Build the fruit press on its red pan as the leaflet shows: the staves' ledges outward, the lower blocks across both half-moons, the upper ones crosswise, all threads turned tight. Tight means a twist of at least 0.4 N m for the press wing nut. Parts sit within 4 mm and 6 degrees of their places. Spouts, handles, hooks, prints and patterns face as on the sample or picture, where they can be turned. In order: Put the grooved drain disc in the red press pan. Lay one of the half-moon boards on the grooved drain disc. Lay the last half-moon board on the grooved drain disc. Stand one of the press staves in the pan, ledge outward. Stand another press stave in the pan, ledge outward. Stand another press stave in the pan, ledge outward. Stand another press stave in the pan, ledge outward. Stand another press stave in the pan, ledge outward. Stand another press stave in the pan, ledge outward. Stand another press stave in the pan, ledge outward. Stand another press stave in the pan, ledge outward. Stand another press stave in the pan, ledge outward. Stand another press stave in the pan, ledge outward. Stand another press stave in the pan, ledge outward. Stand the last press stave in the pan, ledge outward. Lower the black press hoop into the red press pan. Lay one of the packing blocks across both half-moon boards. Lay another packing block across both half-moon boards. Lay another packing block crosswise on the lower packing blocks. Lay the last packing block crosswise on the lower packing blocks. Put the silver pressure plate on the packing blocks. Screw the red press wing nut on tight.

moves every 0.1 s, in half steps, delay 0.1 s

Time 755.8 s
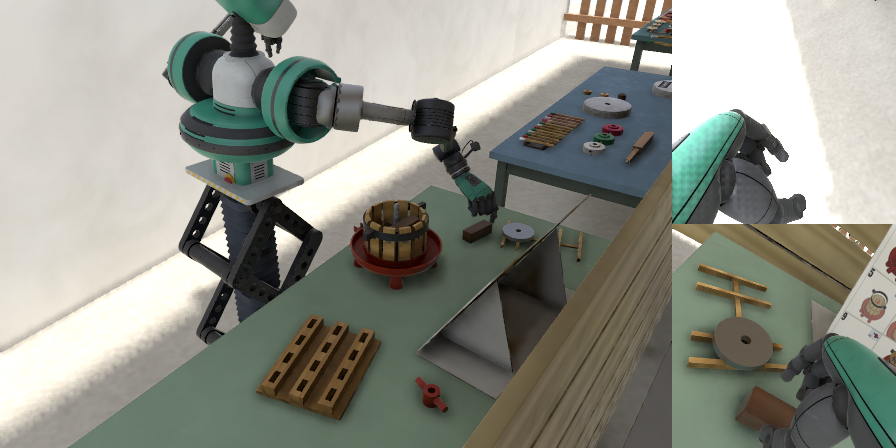C531 R603720618516599496560487421031t515515624i515579625m506543574r490540566l478539560e555628574 L443635775500600500458500409022t515479624i515427625m507457574r490460566l479461559e375635713

hold
hold
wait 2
R500498498
hold
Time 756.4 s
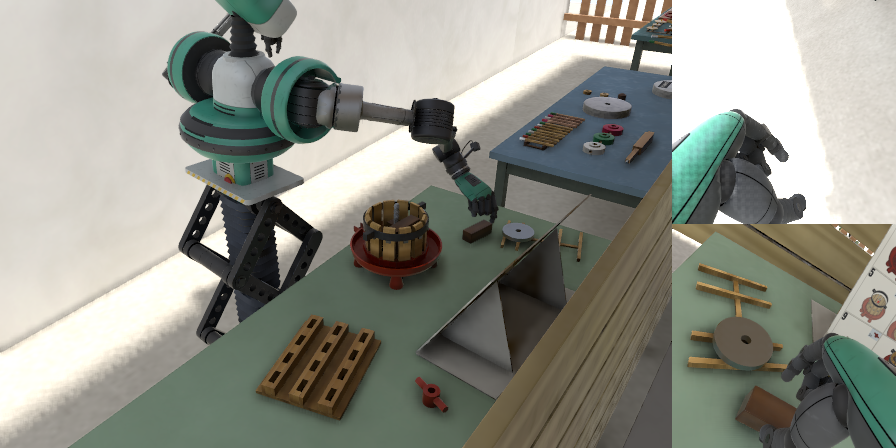C531 R603720618516599496560487421031t515515624i515579625m506543574r490540566l478539560e555628574 L443635775500600500458500409022t515479624i515427625m507457574r490460566l479461559e375635713

hold
hold
R498508498
R495516495
R495524495
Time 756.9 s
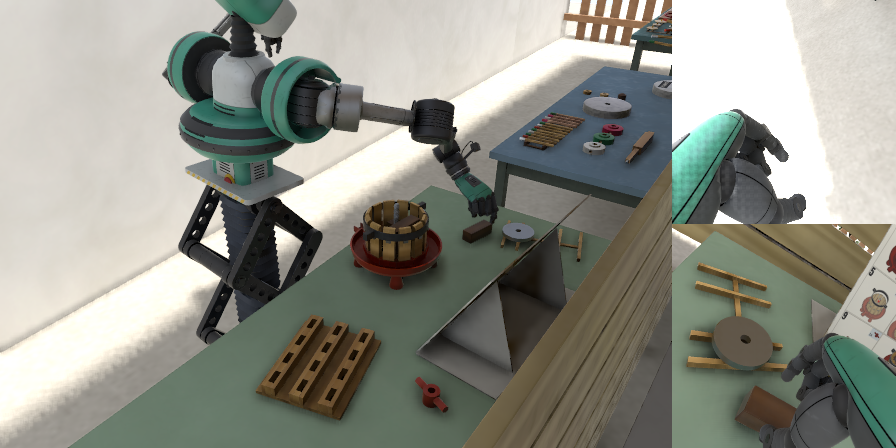C531 R602721617516599496560487421031t515515624i515579625m506543574r490540566l478539560e555629574 L443635775500600500458500409022t515479624i515427625m507457574r490460566l479461559e375635713

R496528497
R498526500
R500520500
R500512500
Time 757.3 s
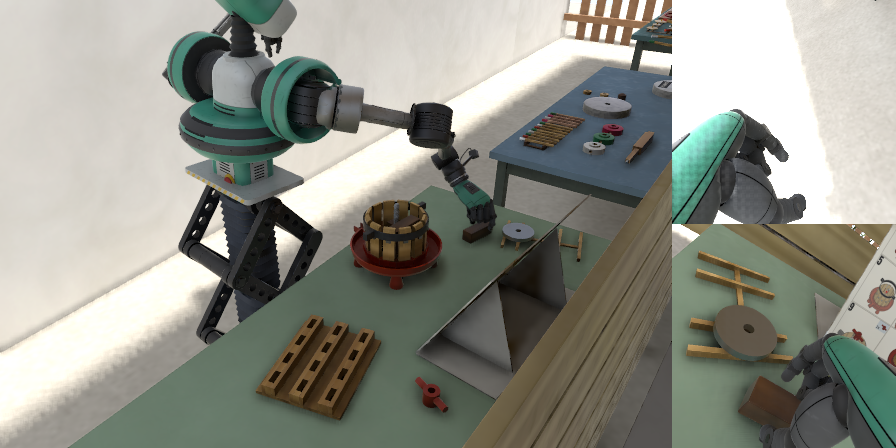C531 R602726617516599496560487421031t515515624i515579625m506543574r490540566l478539560e554631576 L443635775500600500458500409022t515479624i515427625m507457574r490460566l479461559e375635713

hold
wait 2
Rt500506500i500495500
Rt500512500i500489500
Rt500512500i500488500
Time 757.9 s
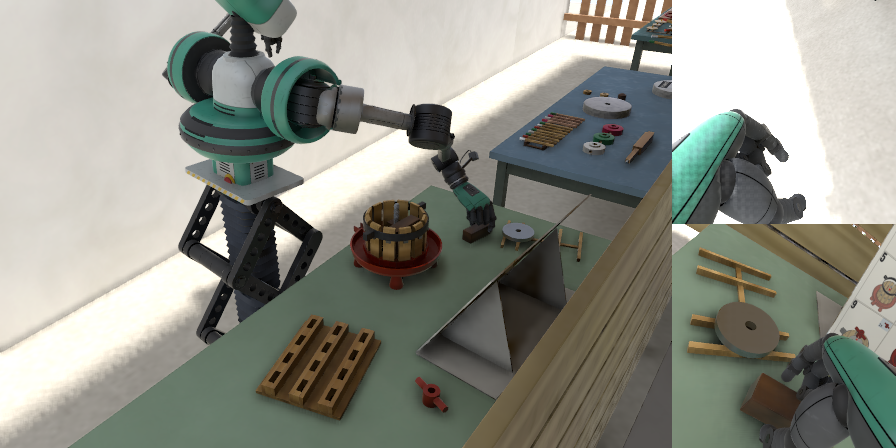C531 R602727617516599496560487421030t515515624i515578625m506543574r490540566l478539560e554632576 L443635774500600500458500409022t515479624i515427625m507457574r490460566l479461559e375635713

Rt500510500i500488500
Rt501501500i501498500
Rt501505498i502494498m500500498r500500498l501501498
Rt501511497i502489497m500500497r500500497
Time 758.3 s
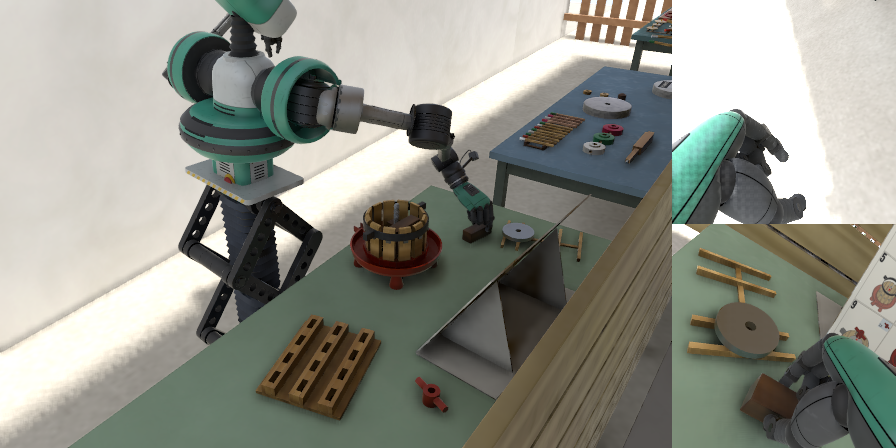C531 R602727617516599496560487421017t515524625i515570626m506543574r490540566l478539560e554632576 L443635774500600500458500409022t515479624i515427625m507457574r490460566l479461559e375635713

Rm500500497l501501497
Rt501513497i501488497m500500497r500500497
Rm500500497r500500497l500500498
R500490500m500500497r500500497l500500498e503490505
R500476500m500500497r500500497l500500498
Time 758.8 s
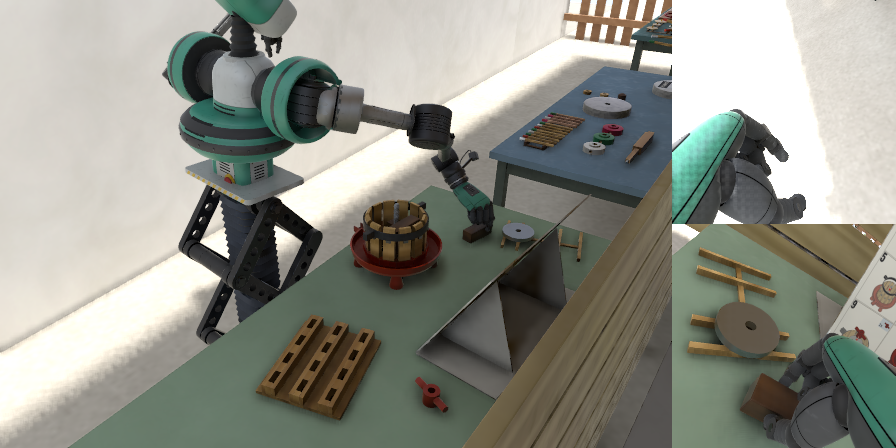C531 R602727617516599496560487421016t515525624i515568625m507543569r490540561l479540556e555631576 L443635774500600500458500409022t515479624i515427625m507457574r490460566l479461559e375635713

R499458496500498500500
R497444483500490500500m500500497r500501497l500501498
R494442465500478500500
R492454440498462500500m500500497l500501498
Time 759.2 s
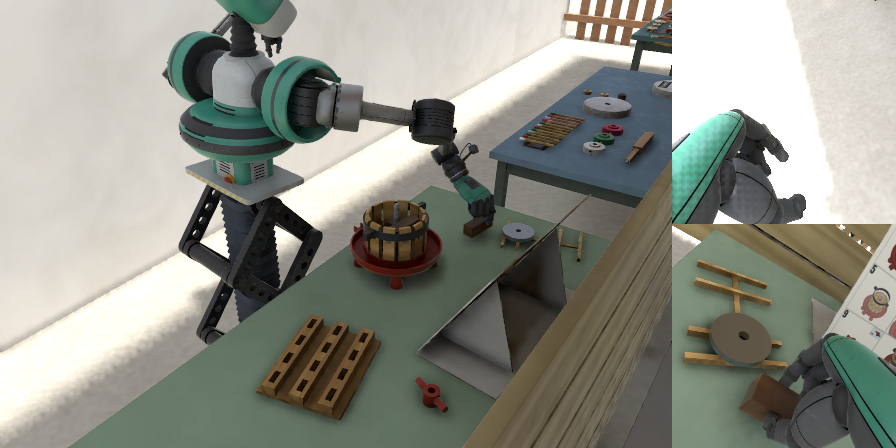C531 R602718615516599497564487424016t515525624i515568625m507543566r490541558l478541553e556625567 L443635775500600500458500409022t515479624i515427625m507457574r490460566l479461559e375635713

R486470425498450500500m500501498r500501498l500501498
R483478418500446500500
R480482422502444500500
R478482423502444500500m500501499r499501499
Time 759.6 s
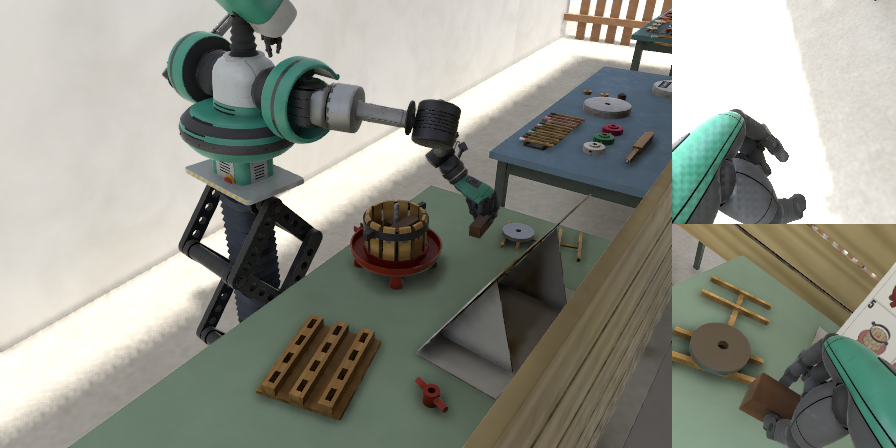C531 R598712600516599502586487451016t515525624i515568625m507544563r490542556l478542551e549619540 L443635774501600500458500409022t515479624i515427625m507457574r490460566l479461559e375635713

R477478429500446500500
R476474433500446500500
R474472437500446500500
R471470441500446500500
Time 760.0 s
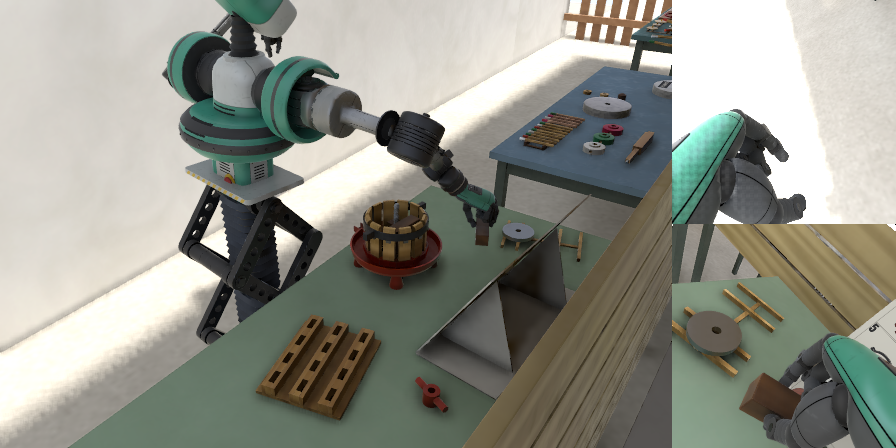C531 R593707587514599509599487488016t515525624i515568625m507545563r490542556l478542551e531616516 L443635774501600500458500409022t515479624i515427625m507457574r490460566l479461559e375635713

R468466448500444500500
R465464454500444500500
R462462457502446500500
R461460463502446500500
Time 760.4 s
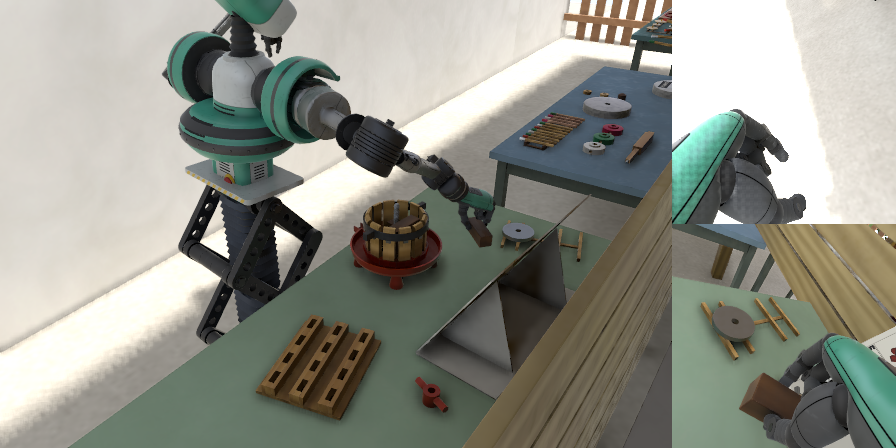C531 R586700576509599513595487527016t515525624i515568625m507545563r490542556l478542551e513609505 L443635774501600500458500409022t515479624i515427625m507457574r490460566l479461559e375635713

R462460470502446500500
R461462475500448500500
R460462481500448500500
R455462489502446502500
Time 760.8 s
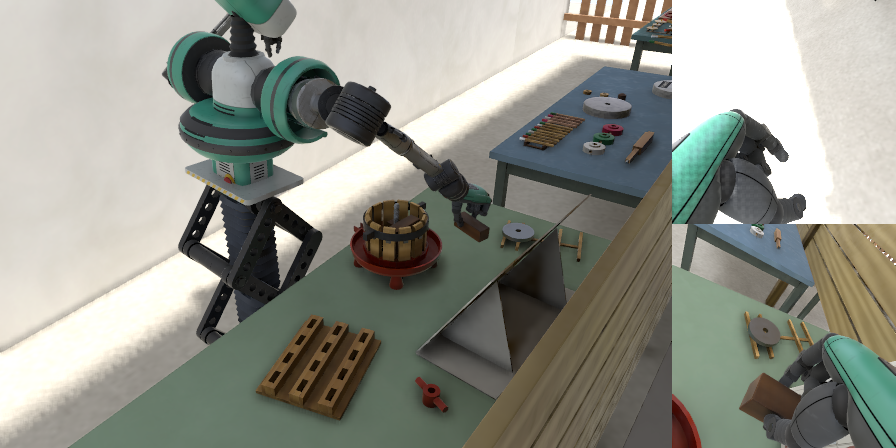C531 R578692570504599516579487560016t515525624i515568625m507545563r490542556l478542551e511587509 L443635774500600500458500409022t515479624i515427625m507457574r490460566l479461559e375635713

R451462492502446502500
R446464495500446502500
R446464497499444504500e502454535
R445466499499444504500e501464531
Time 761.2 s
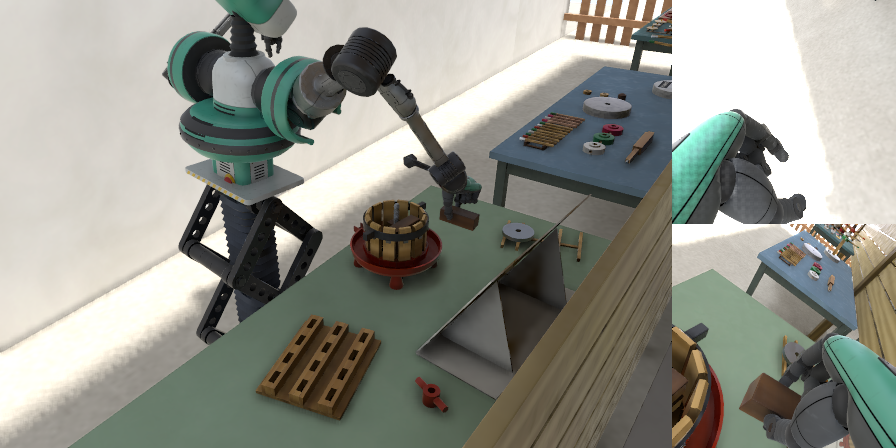C531 R567683569498599516549487586016t515525624i515568625m507545563r490542556l478542551e513572519 L443635775500600500458500409022t515479624i515427625m507457574r490460566l479461559e375635713

R449468502500446502500e504472527
R454474507502446502500
R455478513502444502500
R450478520500446502500
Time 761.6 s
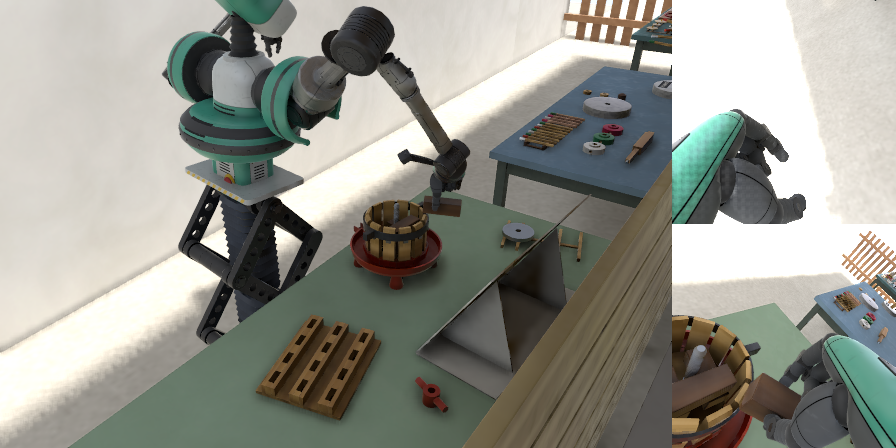C531 R558677569492599514517487598016t515525624i515568625m507545563r490542556l478542551e513567523 L443635774500600500458500409022t515479624i515427625m507457574r490460566l479461559e375635713

R441476527500446502500
R434480532500446502500
R434486534500444502500
R433496540500446502500
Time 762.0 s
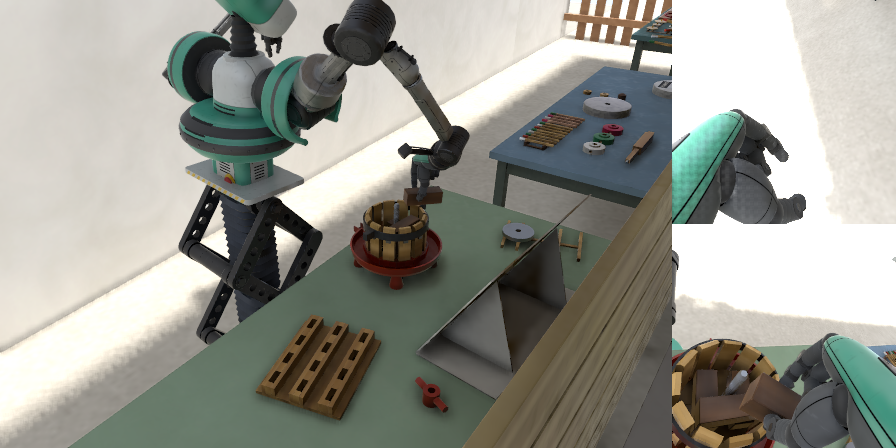C531 R544673575486599509473487596016t515525624i515568625m507545563r490542556l478542551e515563528 L443635774500600500458500409022t515479624i515427625m507457574r490460566l479461559e375635713

R437506540500448502500
R443514539500454500500
R454514533500462500500
R466510523500474500500
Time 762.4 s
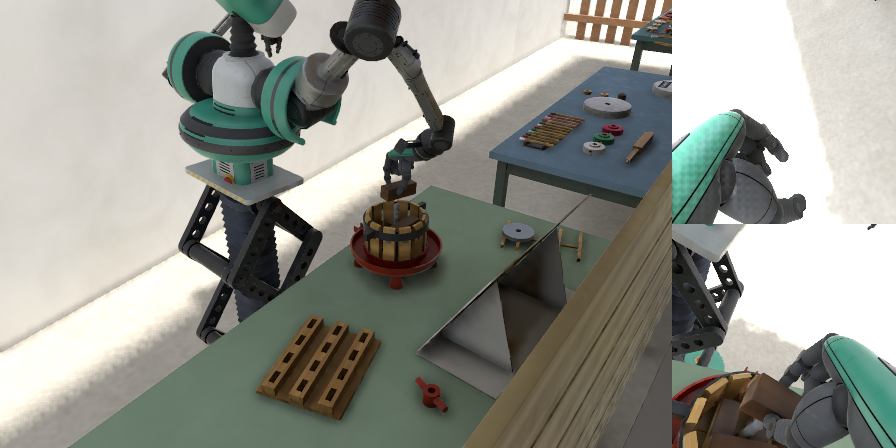C531 R531674582483599503441488580016t515525624i515568625m507545563r490542556l478542551e520564532 L443635774500600500458500409022t515479624i515427625m507457574r490460566l479461559e375635713

R479506515502484500500
R491502507
R498500502500498500500
hold
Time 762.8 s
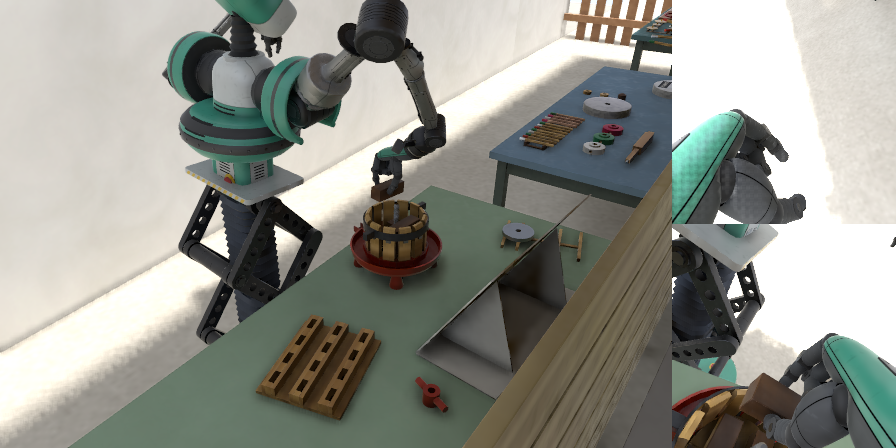C531 R527675585483599502434487574016t515525624i515568625m507545563r490542556l478542551e522565533 L443635774500600500458500409022t515479624i515427625m507457574r490460566l479461559e375635713

hold
R501504496501500496500
R503512494501500492500
R503534494502500490500
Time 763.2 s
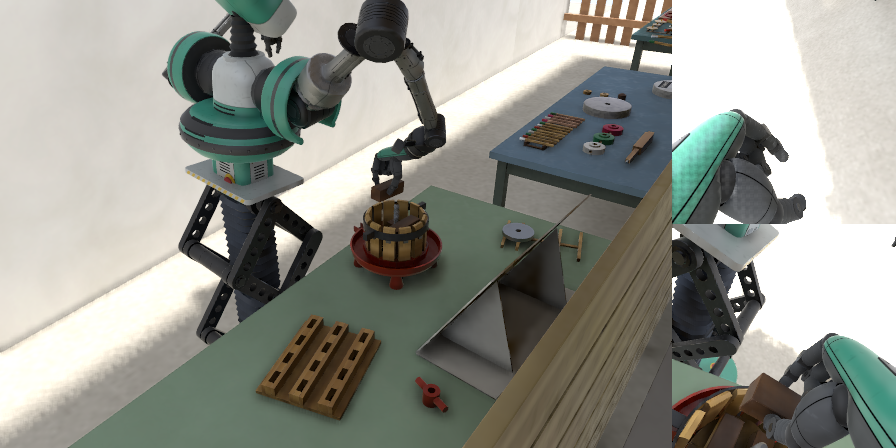C531 R528676585485599501433489573016t515525624i515568625m507545563r490542556l478542551e522565532 L443635775500600500458500409022t515479624i515427625m507457574r490460566l479461559e375635713

R501556496
R500570498
R502572500500500498500
R500562500
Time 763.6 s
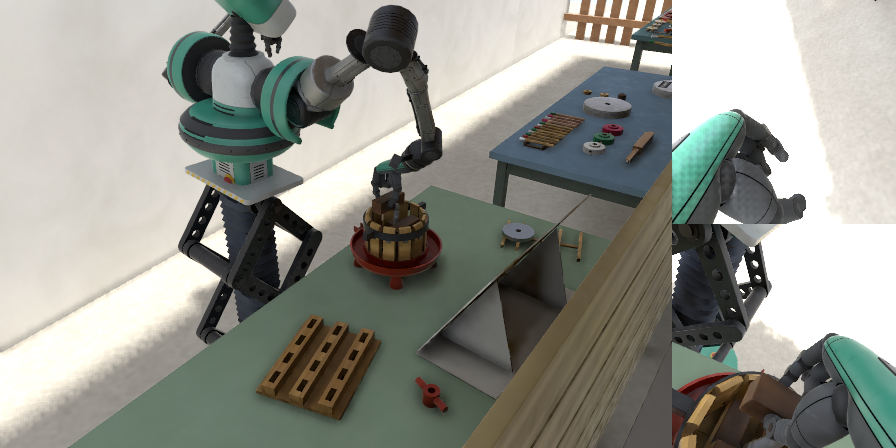C531 R528688584488599502433490573016t515525624i515568625m507545563r490542556l478542551e531574531 L443635774501600500458500409022t515479624i515427625m507457574r490460566l479461559e375635713

R498548500
R500534500
R500524500
R502512500
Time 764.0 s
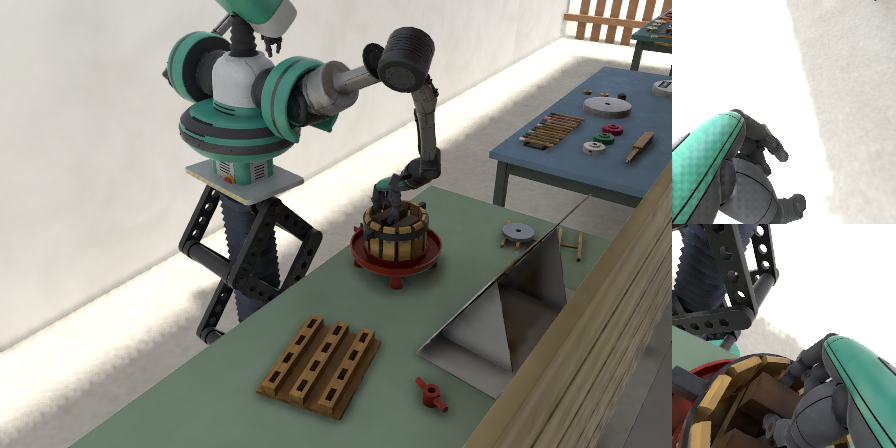C531 R528698584488599502433491573017t516525624i515568625m507545563r490542556l478542551e535581531 L443635774501600500458500409022t515479624i515427625m507457574r490460566l479461559e375635713

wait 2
Rt500509498i501491498
Rt500503500i500497500
R500500500t500499500i500501500
Rt500499500i500501500
Rt500498500i500502500
hold
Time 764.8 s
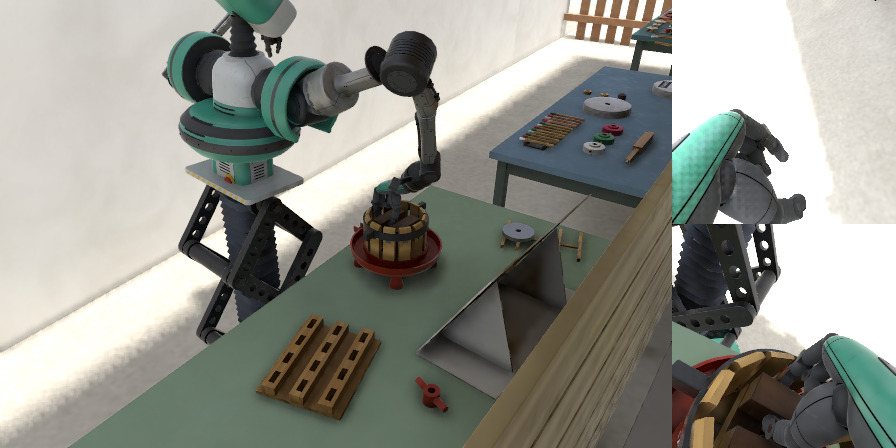C531 R528699584489599502433491573020t516522624i515571625m507545563r490542556l478542551e535581531 L443635774500600500458500409022t515479624i515427625m507457574r490460566l479461559e375635713

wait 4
R500488500
R500472500
R500454500
R500440500
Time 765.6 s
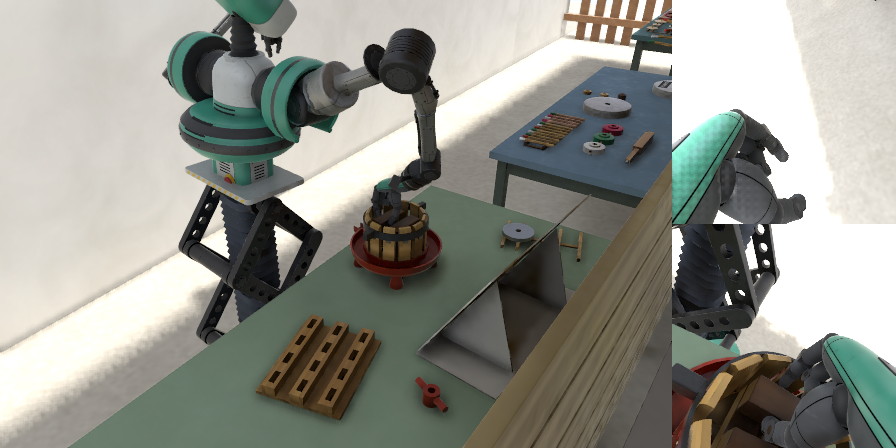C531 R528695584489599502433491573021t516522624i515571625m507545563r490542556l478542551e533576531 L443635774500600500458500409022t515479624i515427625m507457574r490460566l479461559e375635713

R498434500
R498438500
R500452500t500499500i500501500m500499505r500500503l501498502
R500468500m500499506r500499503l500499503
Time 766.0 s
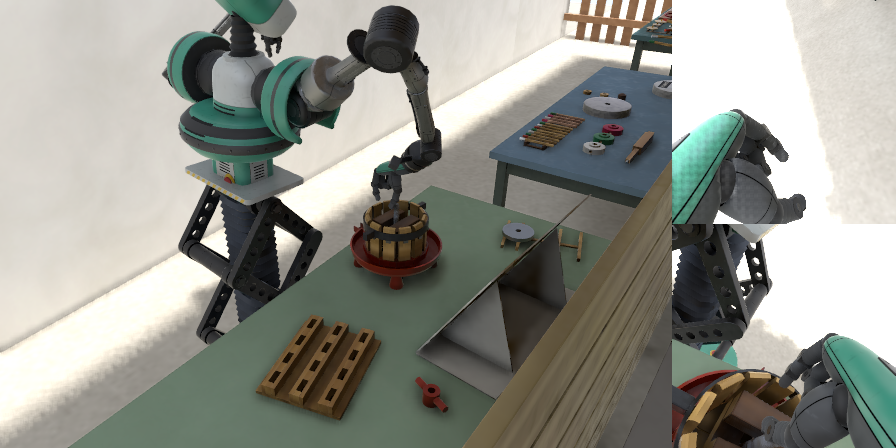C531 R528682584489599502433491573021t516522624i515571625m507545563r490542556l478542551e524567532 L443635775500600500458500409022t515479624i515427625m507457574r490460566l479461559e375635713

R500484500t499499500i500502500m500500506r500498507l501498506
Ri500501500m500500506r500500504l500500504
Rm500500505r500500503l500500502
Rm500499504r500500502l500500502
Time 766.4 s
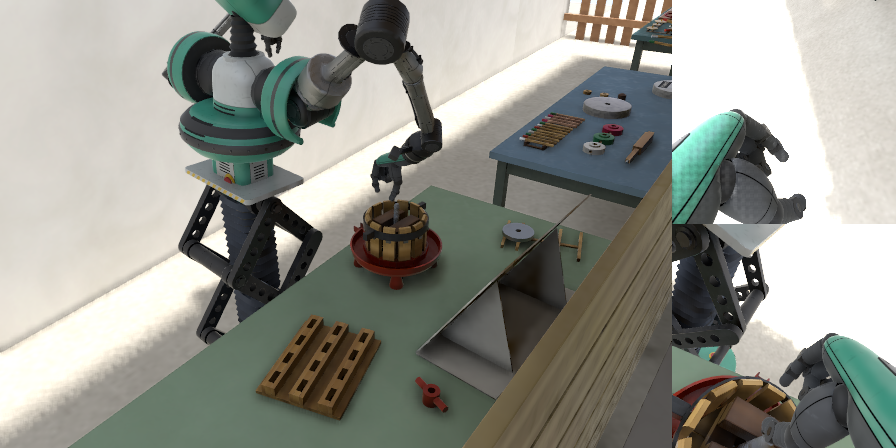C531 R528679584489599502433491573022t515521624i515573625m507544571r490541562l478540556e523565532 L443635774500600500458500409022t515479624i515427625m507457574r490460566l479461559e375635713

Rm500500501
Rt500496501i501505501m499500504
Rt500486502i501514502m499504521r500499501
Rt500475500i503524500m498524543r500500502l501500501
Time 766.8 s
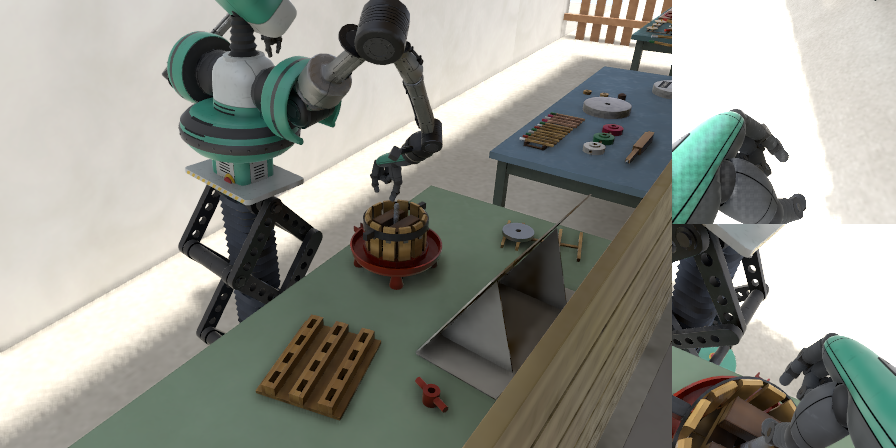C531 R528679584489599502433491573030t515516625i516579627m506543580r490541564l478540558e523565532 L443635774500600500458500409022t515479624i515427625m507457574r490460566l479461559e375635713

Rt500473498i506523499m498549546r500500502
Rt500480497i506519497m500557529r500500502
Ri505510498m502537508l500499501
Ri503504499m502519500
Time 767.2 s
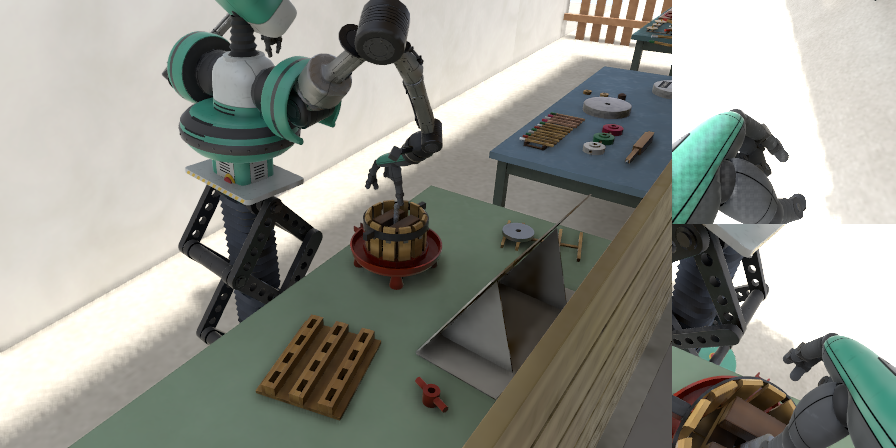C531 R528679584489599502433491573096t515489623i522605625m505599626r490540566l479539559e523565532 L443635774500600500458500409022t515479624i515427625m507457574r490460566l479461559e375635713

hold
R502498498
R514498490500506502500
R528496478500514502500
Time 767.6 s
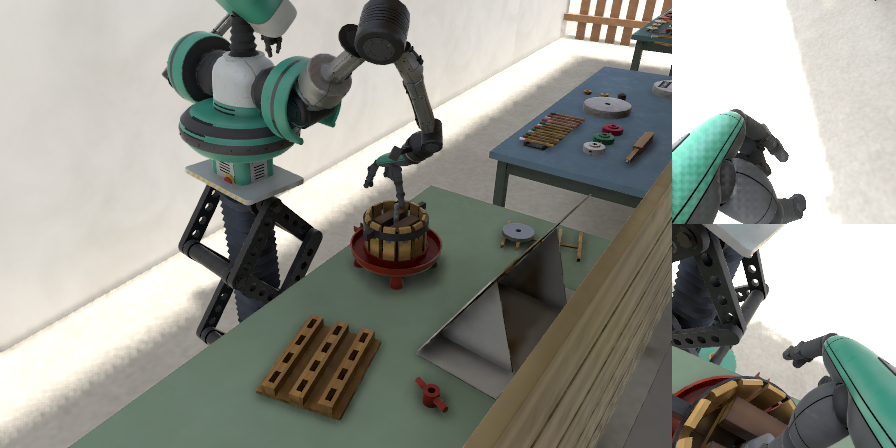C531 R528679584489599502433491573096t515488623i524606624m506606626r490540566l478539560e523565532 L443635774500600500458500409022t515479624i515427625m507457574r490460566l479461559e375635713

R547496463501524504500
R563498449503532505500
R581502440503542507500
R593506438503550507500
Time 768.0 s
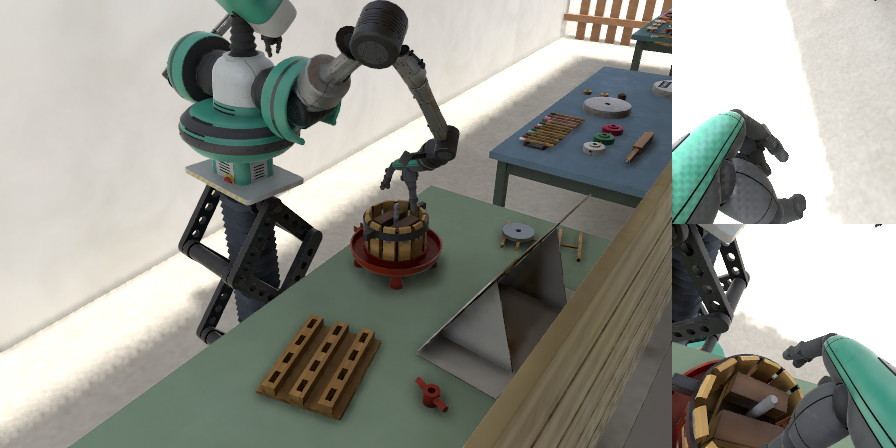C531 R541679574486599507452487587096t515488623i524606624m506606626r490540566l478539560e521568528 L443635774501600500458500409022t515479624i515427625m507457574r490460566l479461559e375635713

R597508441503556507500
R596510445503556505500
R593512454504556503500
R591516462504558501500
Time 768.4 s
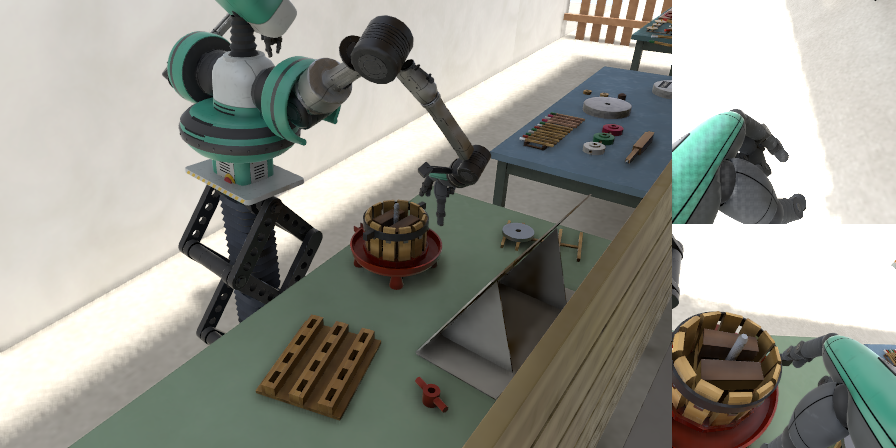C531 R561681563486598515490483598096t515488623i524606624m506606626r490540566l478539560e523574524 L443635774501600500458500409022t515479624i515427625m507457574r490460566l479461559e375635713

R588518472502558500500
R584520479502558500500
R581522489500558500500
R580524497500558500500
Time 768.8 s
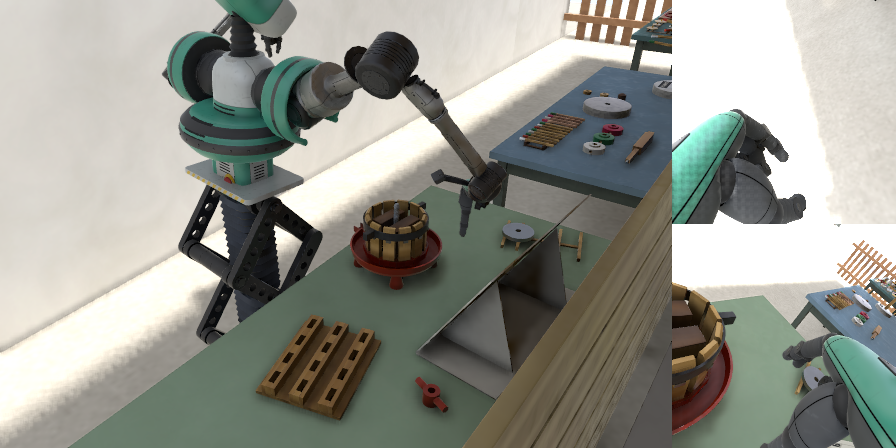C531 R577684559492597521526482595096t515488623i524606624m506606626r490540566l478539560e524579521 L443635774501600500458500409022t515479624i515427625m507457574r490460566l479461559e375635713

R576526506498558498500
R572528516498558498500
R569530525496558497500
R566532531496558499500
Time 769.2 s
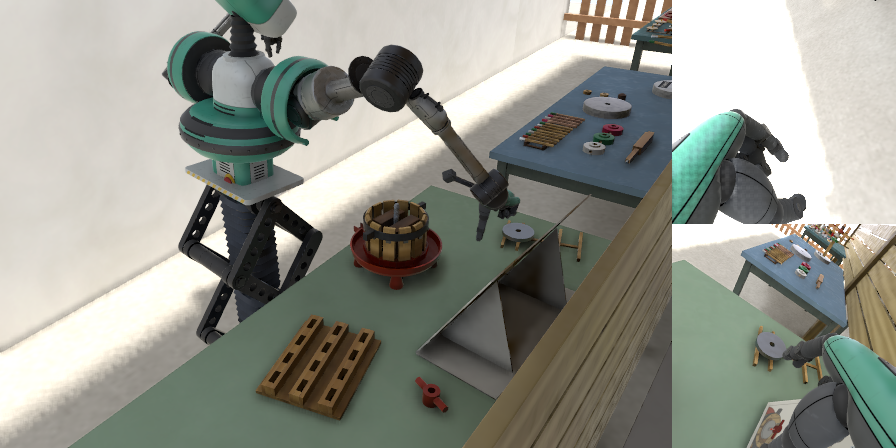C531 R593690560501598522562483577096t515488623i524606624m506606626r490540566l478539560e526584519 L443635774501600500458500409022t515479624i515427625m507457574r490460566l479461559e375635713

R557532536496554499500
R550530539496550501500
R546532544496548501500
R545532550493548503500e510588487
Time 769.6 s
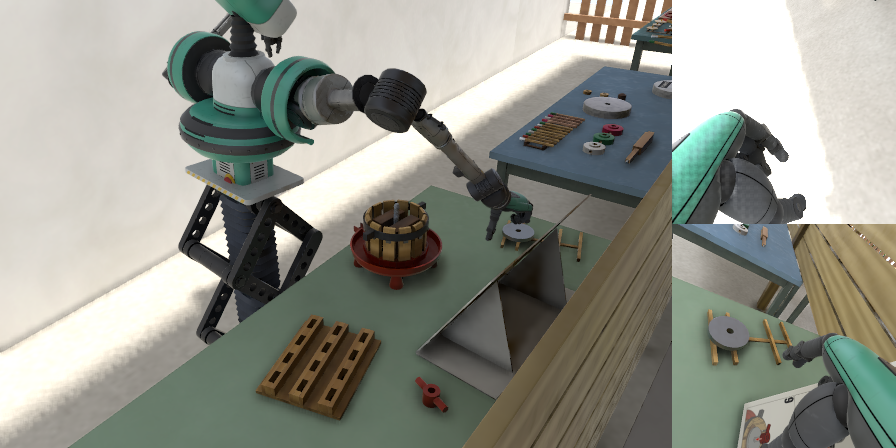C531 R606698567508598517588485546096t515488623i524606624m506606626r490540566l478539560e528598515 L443635775500600500458500409022t515479624i515427625m507457574r490460566l479461559e375635713

R549534563493550503500e536582516
R552536569493554503500
R550540577493556503500
R549542587491558505500
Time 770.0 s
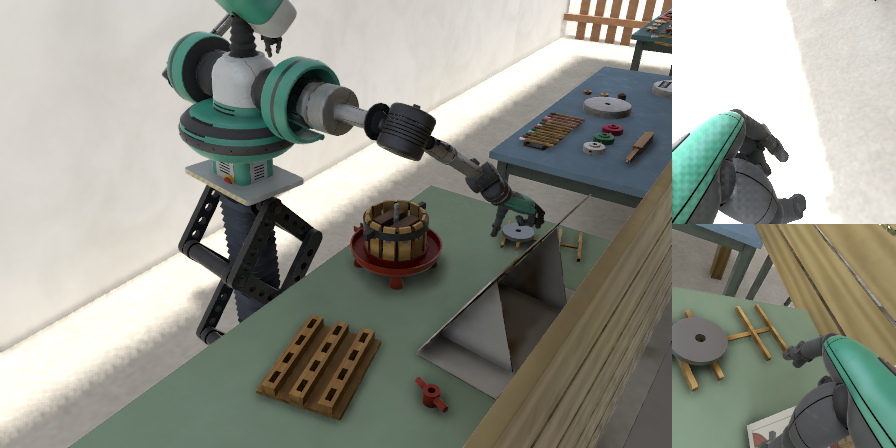C531 R616707580509599509599490512096t515488623i524606624m506606626r490540566l478539560e537614522 L443635774500600500458500409022t515479624i515427625m507457574r490460566l479461559e375635713

R546544593493556507500
R541546598494556509500
R537548597494554509500
R530544592495546507500
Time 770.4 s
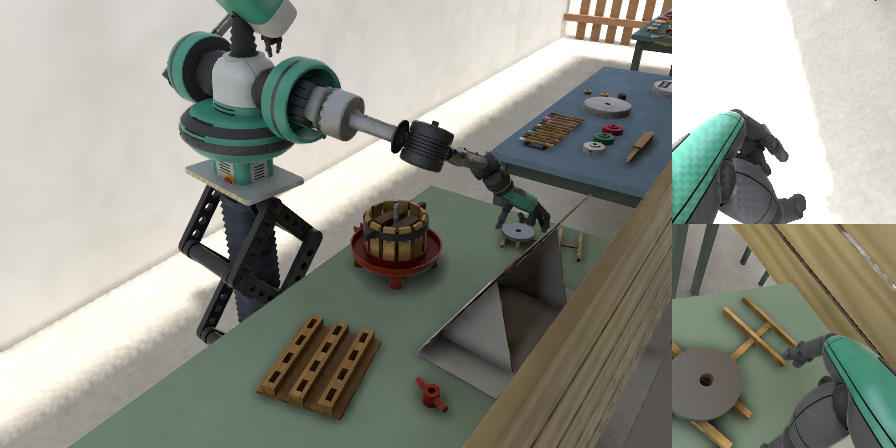C531 R625717598504600502596496473096t515488623i524606624m506606626r490540566l478539560e549631545 L443635774500600500458500409022t515479624i515427625m507457574r490460566l479461559e375635713

R522538579497538508500e520548625
R513526557497528506500
R508516538498518502500
R501508516
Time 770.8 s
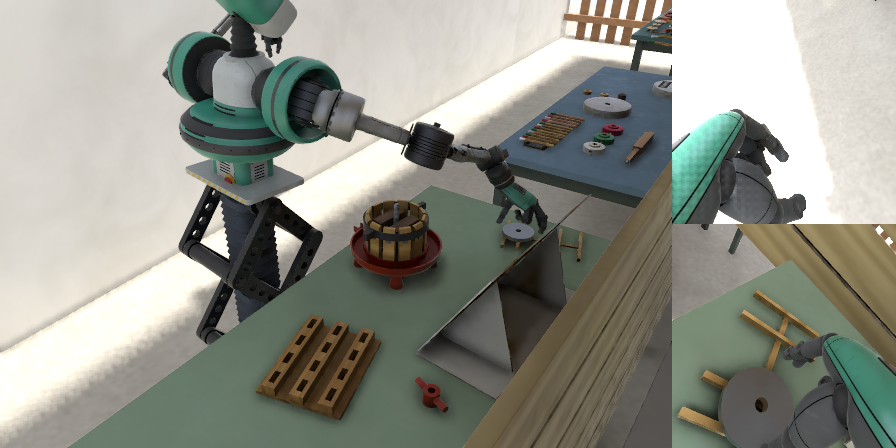C531 R628723611500600499588500453096t515488623i524606624m506606626r490540566l478539560e552639566 L443635775500600500458500409022t515479624i515427625m507457574r490460566l479461559e375635713

R499502506500504500500
hold
R500500500
R500502500
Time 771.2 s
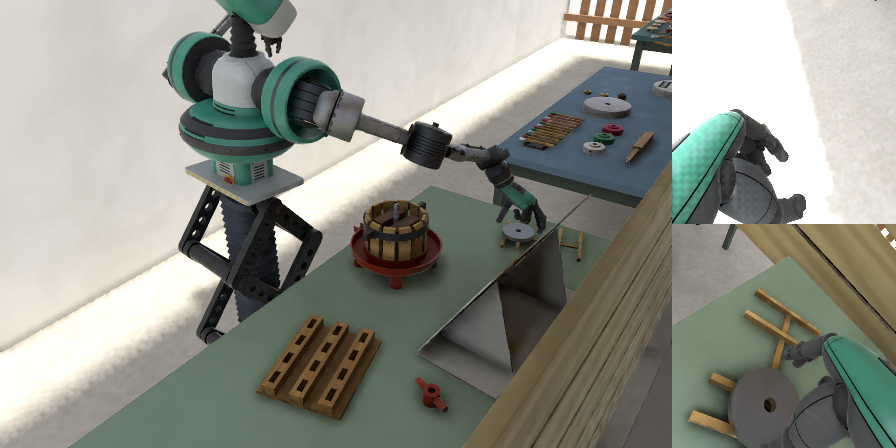C531 R628723611500600499588500452096t515488623i524606624m506606626r490540566l478539560e552639567 L443635774500600500458500409022t515479624i515427625m507457574r490460566l479461559e375635713

R500514498500498500500
R498524498
R498528498
R500522500
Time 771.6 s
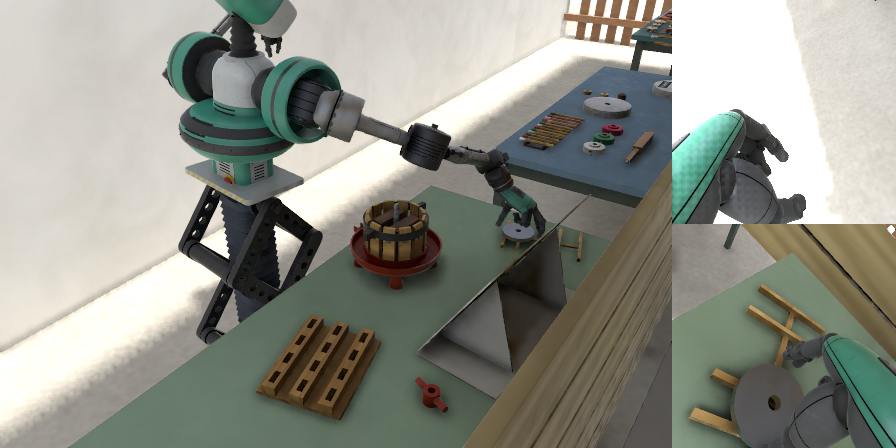C531 R628727611500600499588500453096t515488623i524606624m506606626r490540566l478539560e551641568 L443635774500600500458500409022t515479624i515427625m507457574r490460566l479461559e375635713

R500514500
hold
hold
Ri500499500
Rt500506501i500494501m500494500
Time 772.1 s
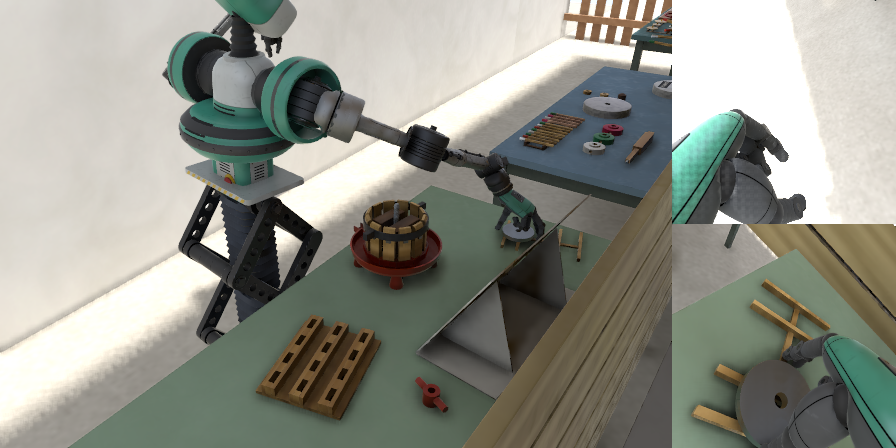C531 R628729611500600499588500453096t515488623i524606624m506606626r490540566l478539560e551642570 L443635774500600500458500409022t515479624i515427625m507457574r490460566l479461559e375635713

Rt500511502i500489501m500488500
Rt500512501i500491500m500489500
Rt500512500i500506498m500489500
Rt500499500m500488500
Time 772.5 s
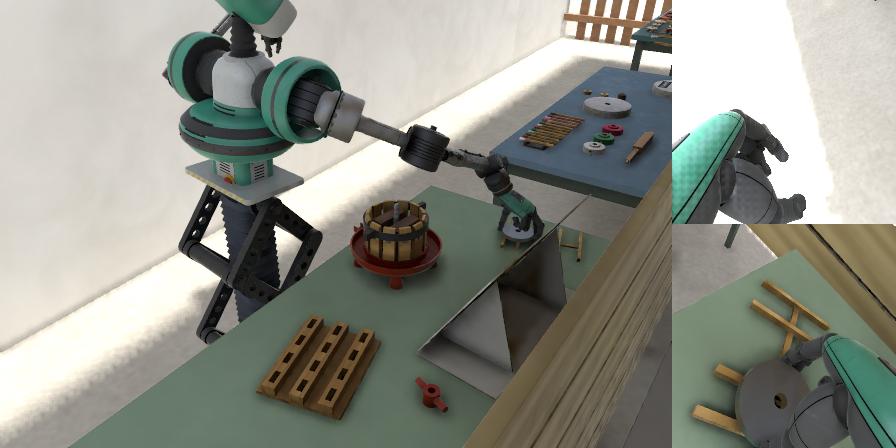C531 R628729611500600499588500453083t515497624i524595626m506595626r490540566l478539560e551642570 L443635775500600500458500409022t515479624i515427625m507457574r490460566l479461559e375635713

R500498500t500505501i500497500m500497500r500500499
Rt500518502i500486502m500492500r500500497l501501498
Rt501533501i499482502m500490499
Rt501533500i499486501m500486499r500500497l501501497
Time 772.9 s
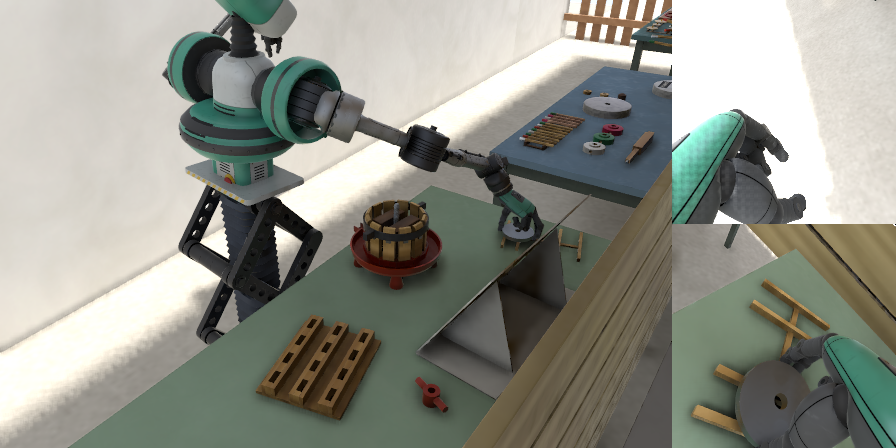C531 R628729611500600499588500453081t515498625i524595626m506594626r490540565l479539559e551642570 L443635774500600500458500409022t515479624i515427625m507457574r490460566l479461559e375635713

Rt501531499m500485498r500500497
Rt501530499r500500497l501500498
Rr500500497l500500498
Rr500500497l500500498
R500490500
